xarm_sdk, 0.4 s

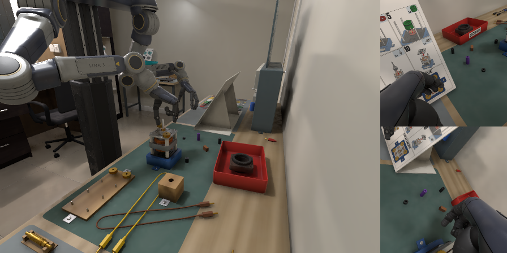R 385 8 940, -1 -1 -100, 61 79 -1, 35, tips -7 9 121, 15 74 125, 7 43 74, -10 40 66, -21 39 59. L 241 305 904, 1 -42 -91, -100 -2 -1, 95, tips 15 8 124, 21 -101 126, 4 -102 125, -13 -102 121, -28 -100 105. Base. Camera 855 -501 1202, -54 75 -39, 81 59 2
right.set_servo_cartesian([385.1, 8.0, 939.9, -179.5, -0.2, 142.4])
right.set_gripper_position(308)
right.move_thumb(-7.0, 9.0, 120.5)
right.move_index(15.1, 74.5, 125.5)
right.move_middle(6.5, 43.1, 74.3)
right.move_ring(-10.1, 40.2, 65.6)
right.move_little(-21.2, 39.4, 59.3)
left.set_servo_cartesian([240.6, 305.2, 903.6, -179.6, -25.1, -89.0])
left.set_gripper_position(842)
left.move_thumb(15.1, 8.3, 124.2)
left.move_index(20.6, -101.5, 125.5)
left.move_middle(3.5, -102.2, 125.2)
left.move_ring(-13.0, -102.2, 121.5)
left.move_little(-27.8, -100.0, 104.7)
base.move(0.0, 0.0, 0.0)

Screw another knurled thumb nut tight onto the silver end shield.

right.set_servo_cartesian([375.9, -18.7, 936.9, -179.9, -0.3, 142.9])
right.set_gripper_position(165)
right.move_thumb(7.8, 25.5, 123.1)
right.move_index(15.1, 74.6, 125.5)
right.move_middle(6.5, 43.2, 74.4)
right.move_ring(-10.2, 40.1, 65.5)
right.move_little(-20.9, 39.5, 59.4)
left.set_servo_cartesian([242.4, 306.3, 902.9, -179.7, -25.1, -89.0])
left.move_thumb(15.1, 8.1, 124.2)
left.move_middle(3.5, -102.4, 125.2)
left.move_ring(-13.0, -102.4, 121.4)
left.move_little(-28.1, -101.0, 104.4)
base.move(0.1, 0.2, 0.0)
